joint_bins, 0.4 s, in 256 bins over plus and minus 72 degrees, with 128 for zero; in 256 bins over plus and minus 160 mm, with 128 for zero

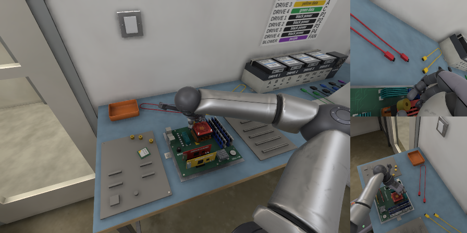R joints 145 68 41 119 72 93 -77, 449 -315 59, -1 1 -100, 49 -87 -1, 11, tips 14 23 91, 14 56 92, 5 37 59, -8 34 53. Torso joints 653. Base. Head -30 42. Camera 123 -44 477, 64 -37 -67, -50 -87 0

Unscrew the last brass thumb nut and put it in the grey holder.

122 90 111 90 182 139 195 35 128 128 128 128 128 128 128 128 128 128 128 128 129 128 128 128 128 128
